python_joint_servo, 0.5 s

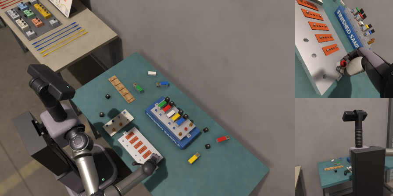R joints 100 111 64 112 -80 -42 -32, 366 -391 895, 1 0 -100, 91 41 1, 7, tips 12 25 104, 13 53 105, 6 37 53, -9 36 47. Torso joints 798. Base. Camera 65 -663 2323, 33 39 -86, 80 -59 4
arm.servo_j([1.747, 1.933, 1.119, 1.950, -1.400, -0.738, -0.557])
arm.gripper.move(0.007)
arm.move_thumb(0.012, 0.025, 0.104)
arm.move_index(0.013, 0.053, 0.105)
arm.move_middle(0.006, 0.037, 0.053)
arm.move_ring(-0.009, 0.036, 0.047)
torso.move(0.798)
base.move(0.000, 0.000, 0.000)

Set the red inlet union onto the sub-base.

arm.servo_j([2.028, 1.962, 0.828, 2.271, -2.541, -1.145, 1.223])
arm.gripper.move(0.000)
arm.move_thumb(0.015, 0.043, 0.098)
arm.move_index(0.016, 0.034, 0.099)
arm.move_middle(0.006, 0.037, 0.054)
base.move(0.000, 0.000, -0.001)
